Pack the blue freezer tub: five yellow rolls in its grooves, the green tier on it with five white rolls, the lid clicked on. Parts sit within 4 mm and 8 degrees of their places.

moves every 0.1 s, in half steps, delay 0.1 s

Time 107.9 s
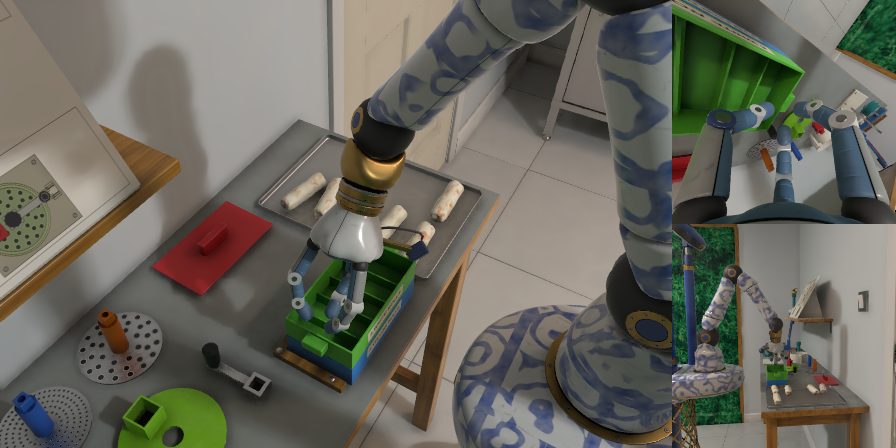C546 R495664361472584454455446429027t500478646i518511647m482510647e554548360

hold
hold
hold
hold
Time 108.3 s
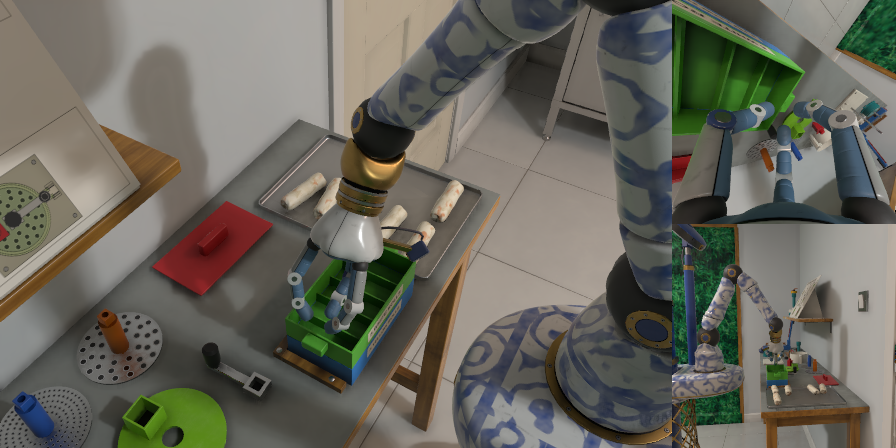C546 R495664361472584454455446429027t500478646i518511647m482510647e554548360

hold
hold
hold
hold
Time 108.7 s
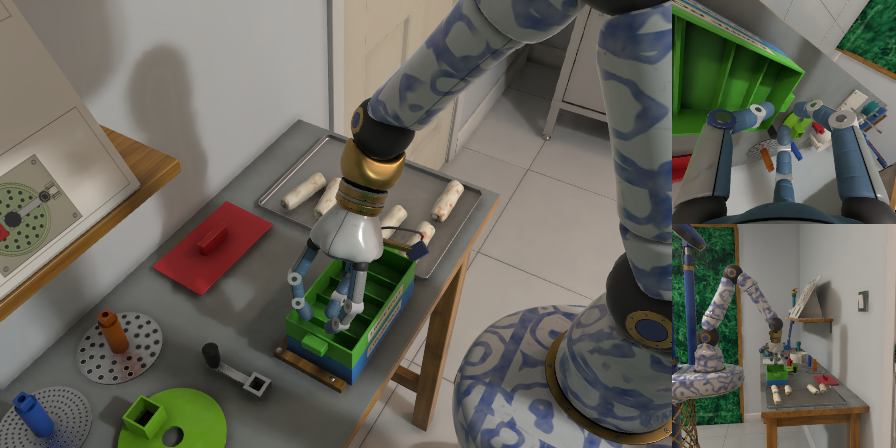C546 R495664361472584454455446429027t500478646i518511647m482510647e554548360

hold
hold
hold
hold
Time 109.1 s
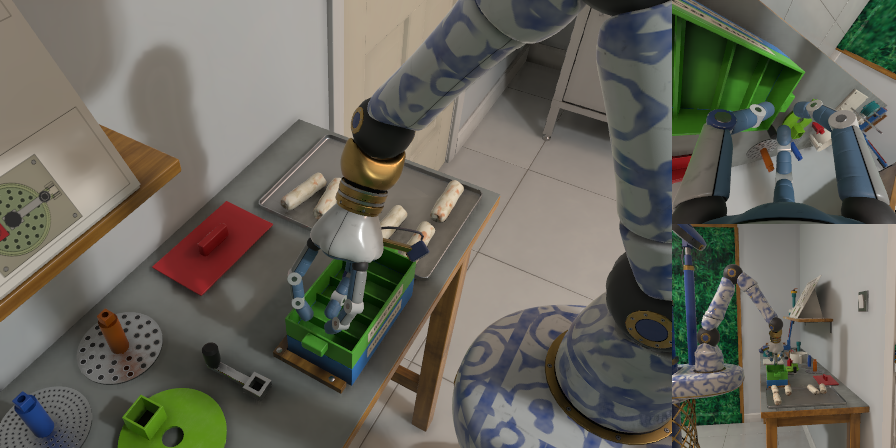C546 R495664361472584454455446429027t500478646i518511647m482510647e554548360

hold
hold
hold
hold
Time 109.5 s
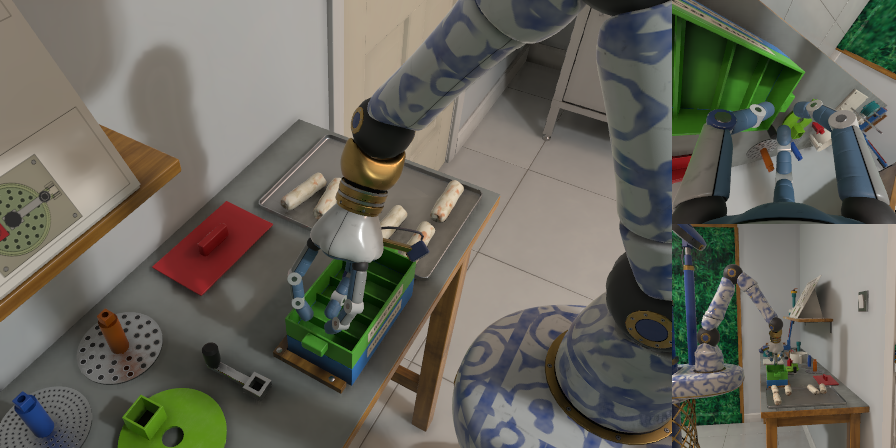C546 R495664361472584454455446429027t500478646i518511647m482510647e554548360

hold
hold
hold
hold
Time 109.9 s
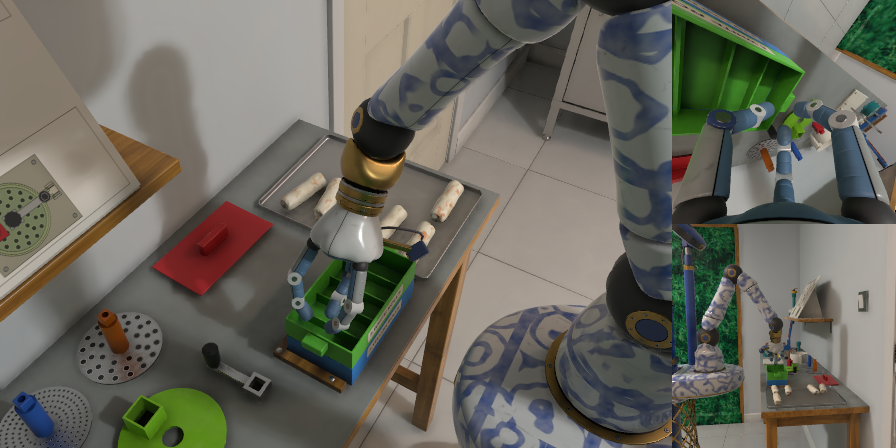C546 R495664361472584454455446429027t500478646i518511647m482510647e554548360

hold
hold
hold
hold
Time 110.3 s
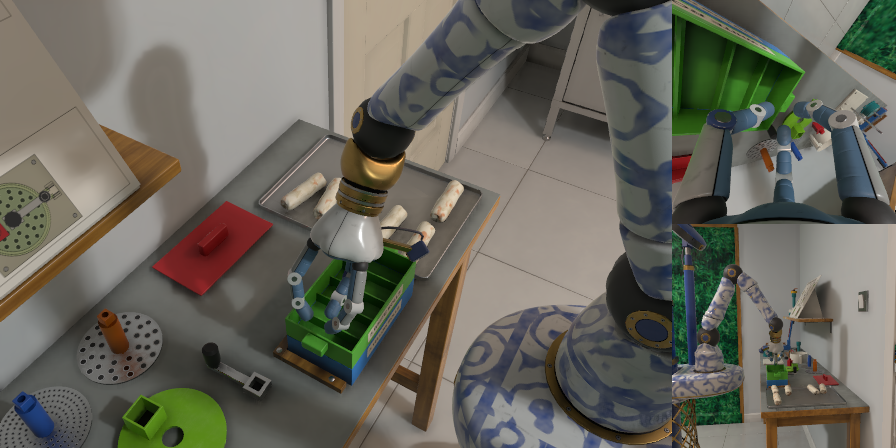C546 R495664361472584454455446429027t500478646i518511647m482510647e554548360

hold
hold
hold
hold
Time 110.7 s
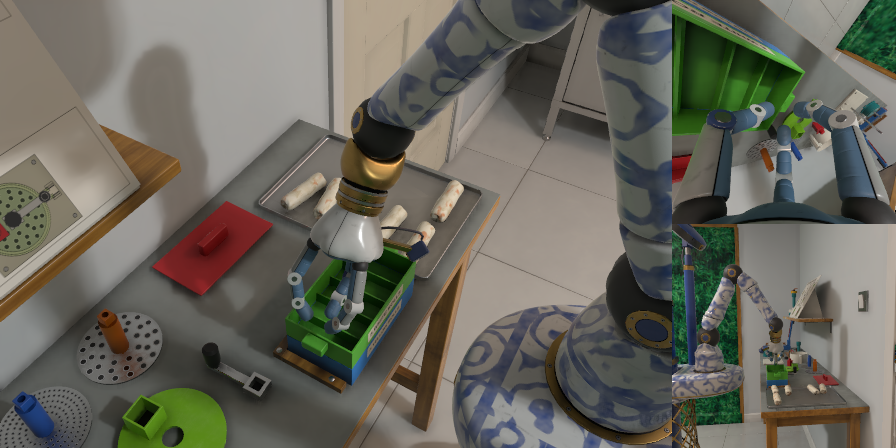C546 R495664361472584454455446429027t500478646i518511647m482510647e554548360

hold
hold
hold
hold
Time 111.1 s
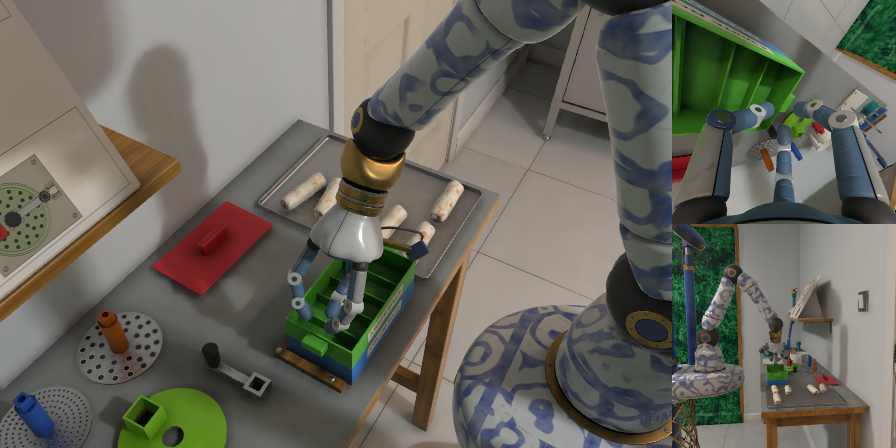C546 R495664361472584454455446429027t500478646i518511647m482510647e554548360

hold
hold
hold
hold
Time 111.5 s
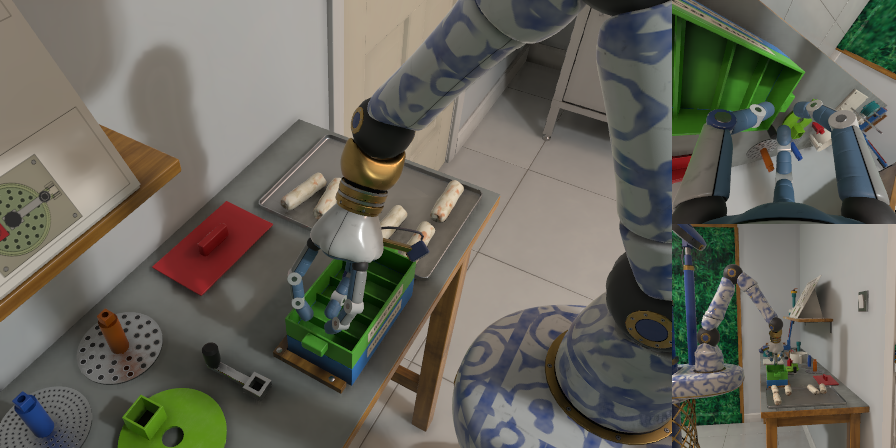C546 R495664361472584454455446429027t500478646i518511647m482510647e554548360

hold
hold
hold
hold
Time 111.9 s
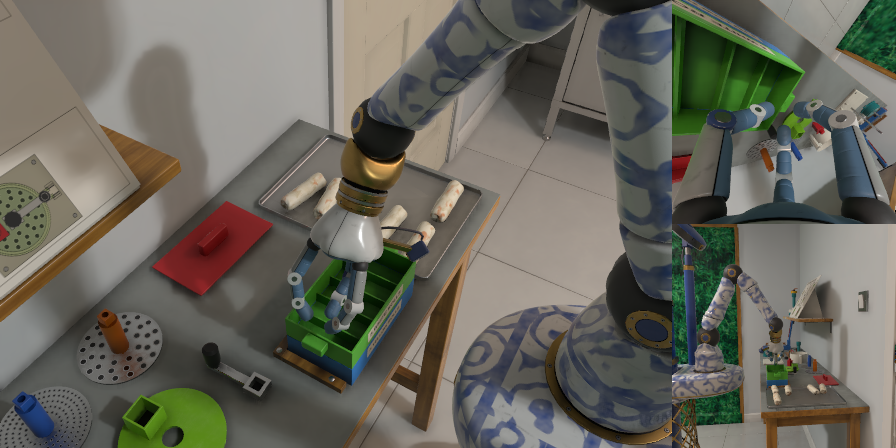C546 R495664361472584454455446429027t500478646i518511647m482510647e554548360

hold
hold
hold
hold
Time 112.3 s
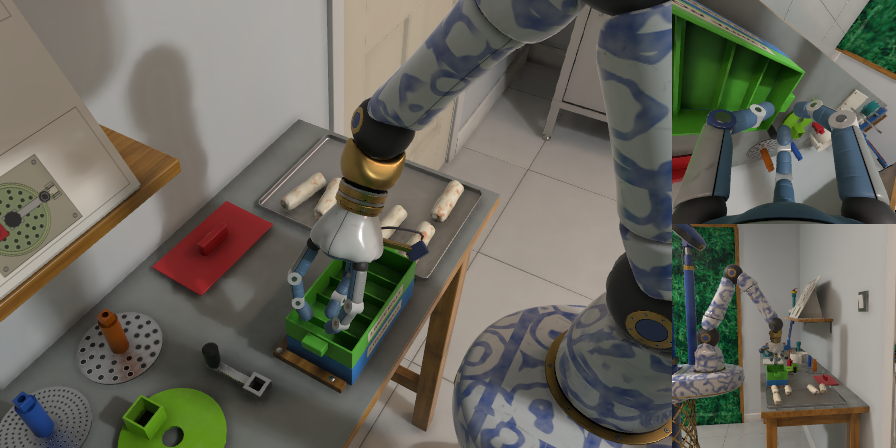C546 R495664361472584454455446429027t500478646i518511647m482510647e554548360

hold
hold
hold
R508480512502506499500t500497500i503501500m497502500
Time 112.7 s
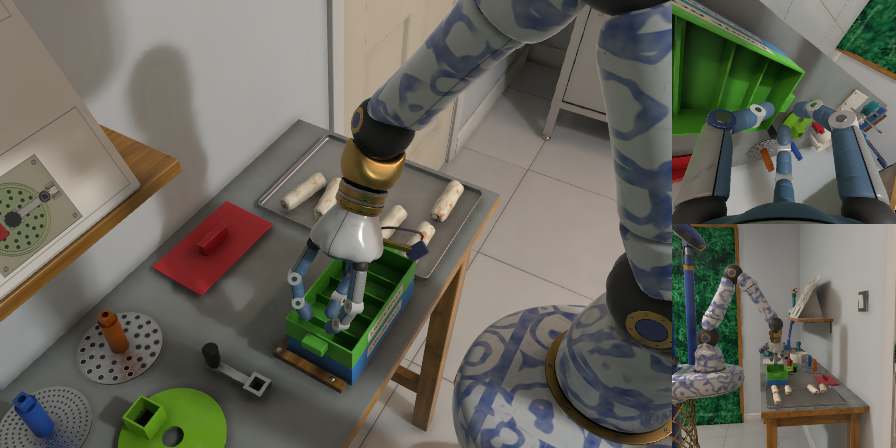C546 R495664361472584454455446429027t500478646i518511647m482510647e554548360

R518462526503514497500t500492500i507504500m492505500
R533458543509530493500t500489500i510506500m490506500
R541466559513546488500
R548474568515554486500
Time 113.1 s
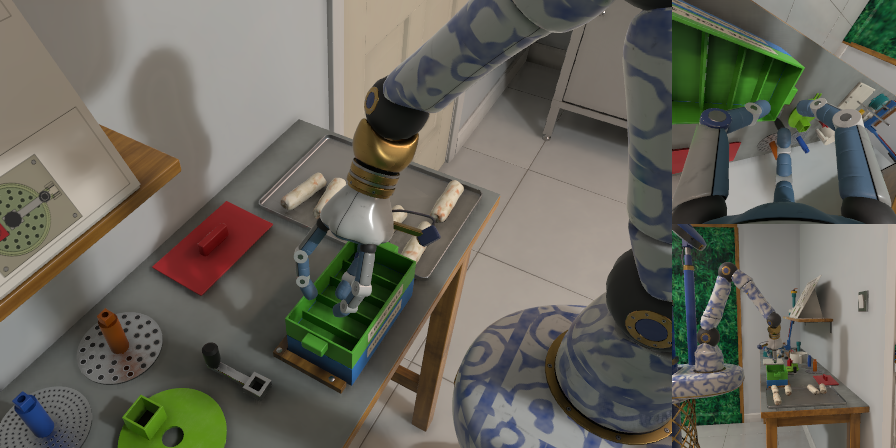C546 R500657368468587463442451435044t500470647i525515647m475515647e564543354

R551484571514558484500
R552494575513560480500
R550500575511560478500
R548508576509560479500
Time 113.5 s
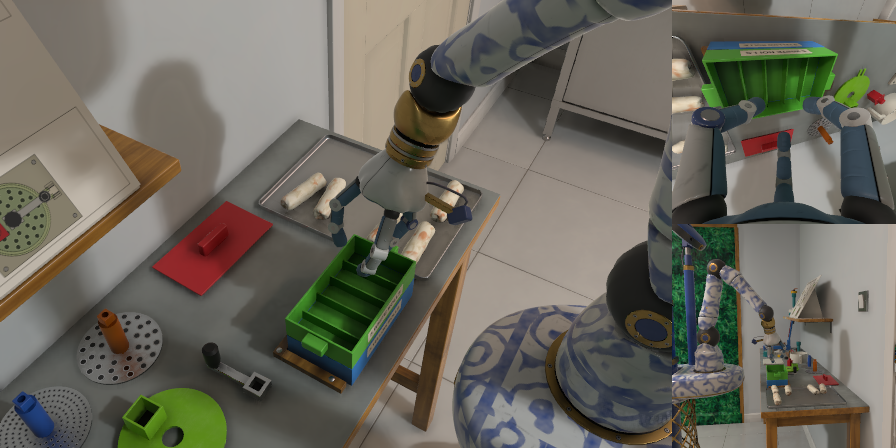C546 R511654384469594485414466462050t500467646i529517647m472516647e572542349

R548518574508560477500
R547528572504560476500
R542536569502560477500
R541548565499560475500
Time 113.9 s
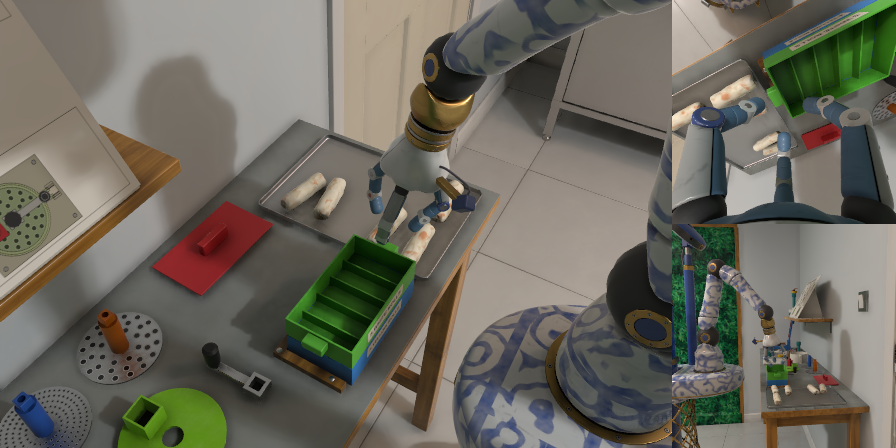C546 R520658397479598498402479496050t500467646i529517647m472517647e570542352

R534556557498556478500
R526562542497548480500
R519558530496538485500
R512550520497526490500
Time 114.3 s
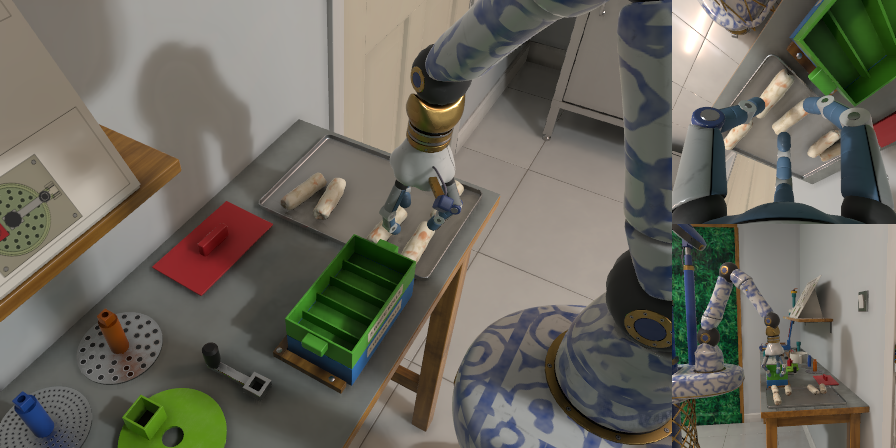C546 R527669409495600501407495536050t500467646i529517647m472517647e558547361

R507540510499512496500
R503522503
R502506499502502499500
hold
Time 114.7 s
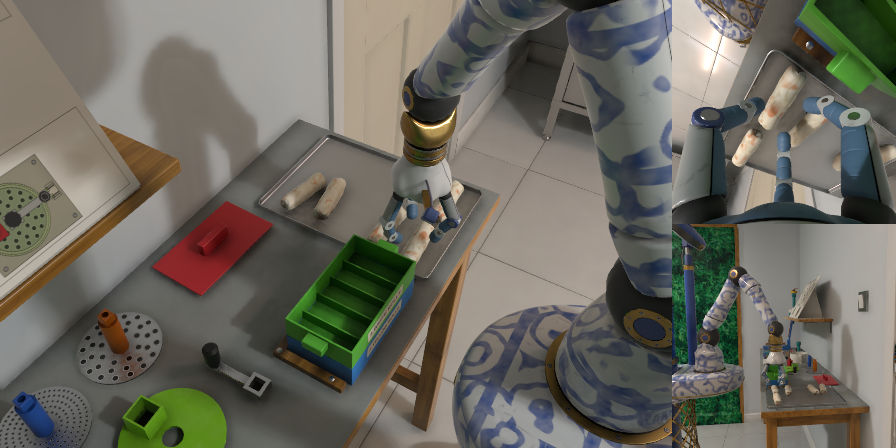C546 R529677412500600500412500547050t500467646i529517647m472517647e551551367

R500500500500500500500
hold
hold
hold
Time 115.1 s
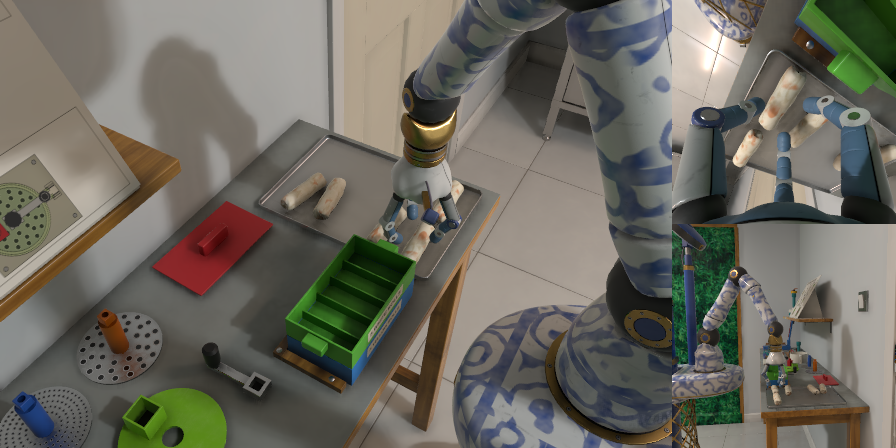C546 R529678412500600500412500548050t500467646i529517647m472517647e551551367

hold
hold
hold
hold
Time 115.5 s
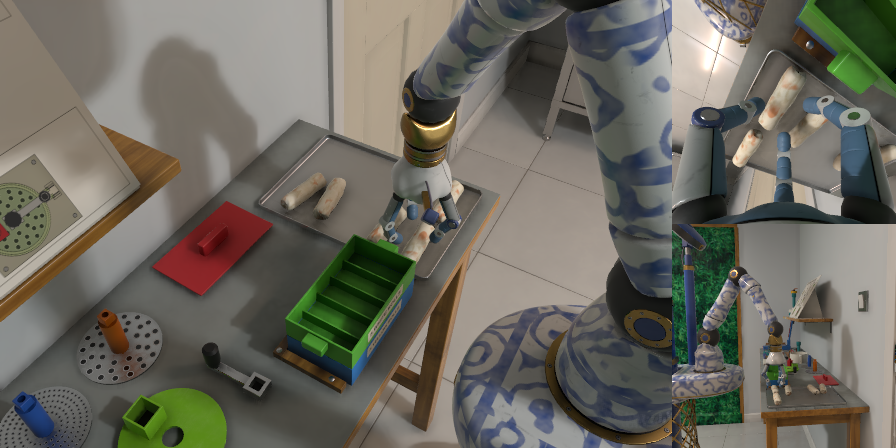C546 R529678412500600500412500548050t500467646i529517647m472517647e551551367

hold
hold
hold
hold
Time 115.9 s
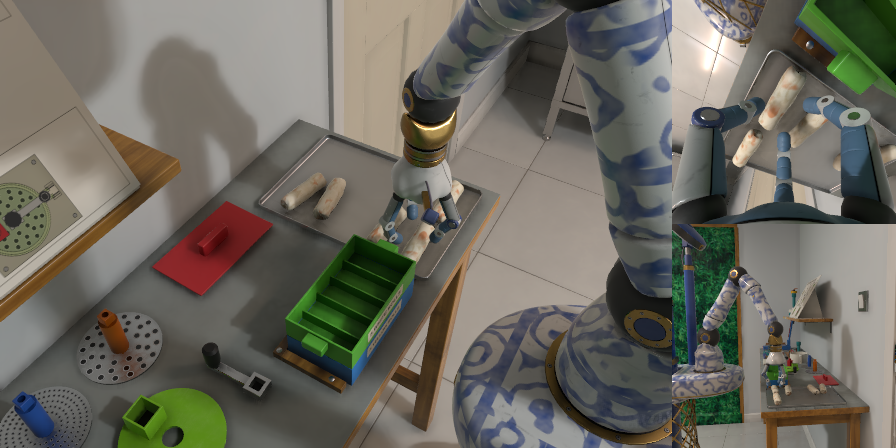C546 R529678412500600500412500548050t500467646i529517647m472517647e551551367

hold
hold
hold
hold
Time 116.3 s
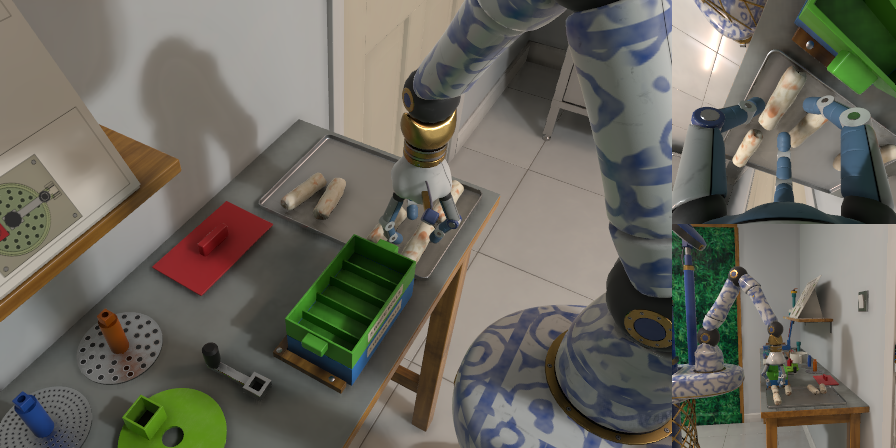C546 R529678412500600500412500548050t500467646i529517647m472517647e551551367

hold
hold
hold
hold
